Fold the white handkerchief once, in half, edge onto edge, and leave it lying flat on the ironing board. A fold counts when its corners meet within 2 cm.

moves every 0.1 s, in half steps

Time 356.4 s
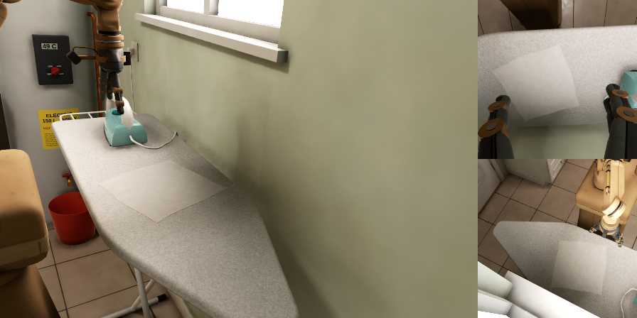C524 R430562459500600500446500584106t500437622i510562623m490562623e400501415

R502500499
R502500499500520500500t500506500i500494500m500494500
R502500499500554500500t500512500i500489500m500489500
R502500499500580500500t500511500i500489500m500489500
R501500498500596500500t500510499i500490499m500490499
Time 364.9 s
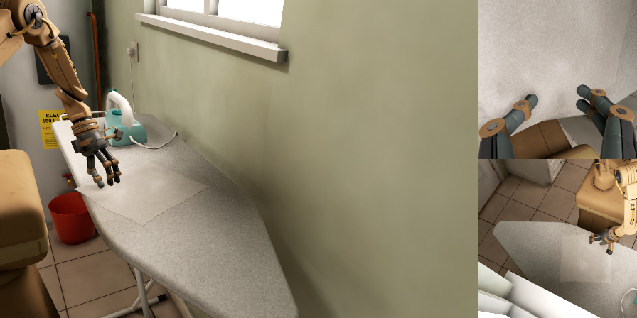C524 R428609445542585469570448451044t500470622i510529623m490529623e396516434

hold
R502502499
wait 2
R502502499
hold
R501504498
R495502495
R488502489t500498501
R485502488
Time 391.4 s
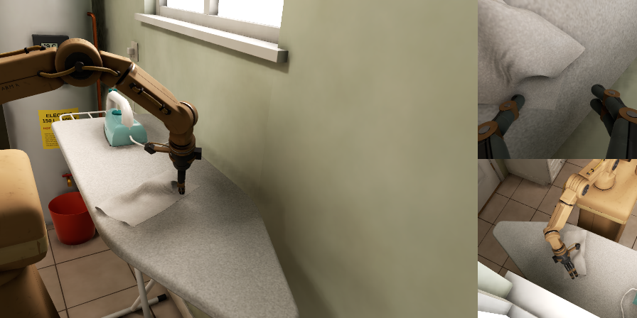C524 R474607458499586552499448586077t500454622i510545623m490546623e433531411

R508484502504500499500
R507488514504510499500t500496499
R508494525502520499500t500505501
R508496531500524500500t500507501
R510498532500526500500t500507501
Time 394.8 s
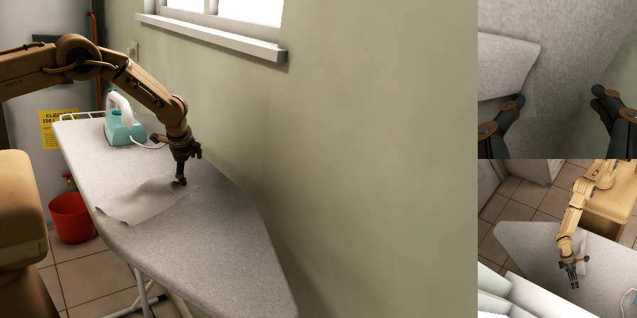C524 R477607469515586549524448582076t500455622i510545623m490546623e429530417

R517506498
R519504499
R521506499t500495500
R519506499
R519506497
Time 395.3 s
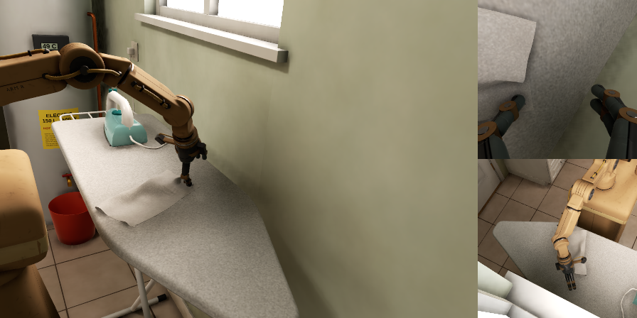C524 R480607468514586549525449582077t500455622i510545623m490546623e431534417

R521506497t500495500
R521506499
R521506499t500494500
R517508498
hold
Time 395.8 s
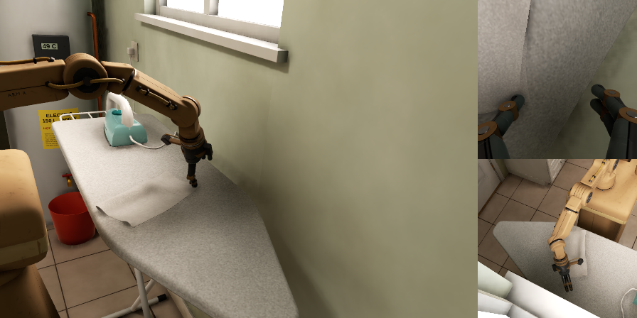C524 R484607468514586549525449582077t500454622i510545623m490546623e433538416

R508508500t500494500
R508508502502498499500
hold
hold
R504466499500500500500t500487499i500506500m500506500
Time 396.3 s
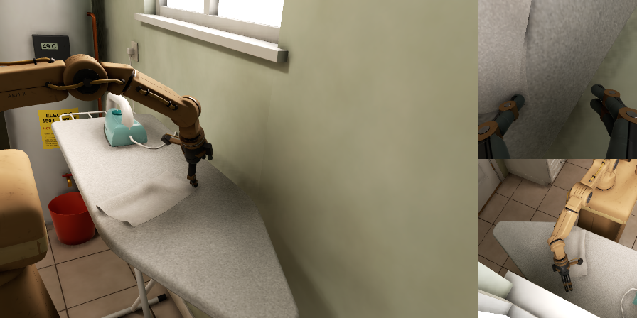C524 R484607468514586549525449582078t500454622i510545623m490546623e433539416

R502430499496502501500t500481498i500512500m500511500
R488418497486506505500t500486499i500512500m500512500
R471420492479510511500t500495501i500510500m500510500
R454426486474512512500t500499501i500507500m500507500
R441436482474512512500
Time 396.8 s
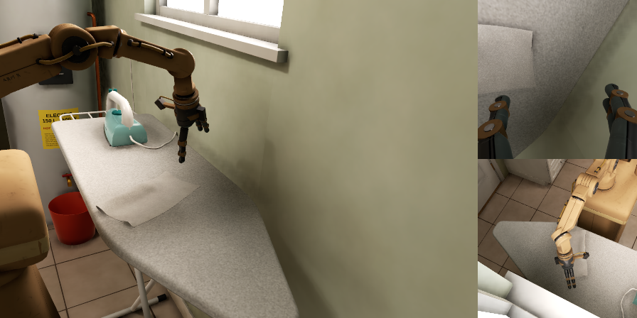C524 R477585465511594532535466587106t500436622i510562623m490562623e427526418

R429444479477512510500
R422454475479510511500
R418464474479510511500
R416470474479510509500
R414476473481508509500
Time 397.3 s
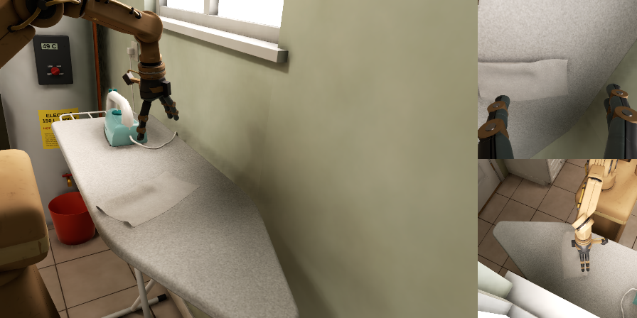C524 R454574459506599513545486588106t500436622i510563623m490563623e414509417

R412484473483508510500
R412490475485508511500
R419494477485506509500
R453498483
R486500492
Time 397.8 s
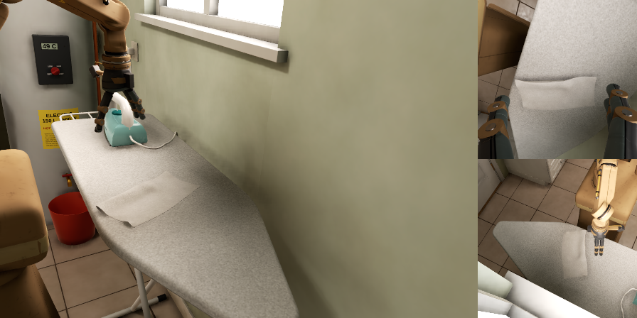C524 R436571453501600502550498586106t500436622i510563623m490563623e402501413

hold
hold
hold
hold
hold
